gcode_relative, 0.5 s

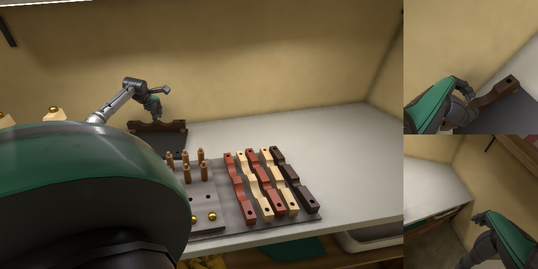R 464 -92 333, 0 0 -100, 100 0 0, 96, tips 15 -12 123, 21 106 124, 4 106 125, -13 107 122, -28 104 102. L 320 816 102, 1 4 -100, -60 -80 -4, 24, tips 15 -28 124, 24 -67 125, 7 -67 125, -10 -43 56, -22 -42 50. Base. Head 56 33. Camera 83 75 520, 44 69 -57, 82 -57 -6

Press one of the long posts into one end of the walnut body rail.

T2 G91 G1 X27.7 Y-107.4 Z21.2 A3.3 B-2.7 C11.8 S31.7
T2 M100 (thumb) 0.0 3.4 0.0
T2 M100 (index) -0.1 -2.3 -0.2
T2 M100 (middle) -0.1 -2.6 -0.1
T2 M100 (ring) 0.2 3.7 8.8
T2 M100 (little) 1.0 2.2 8.7
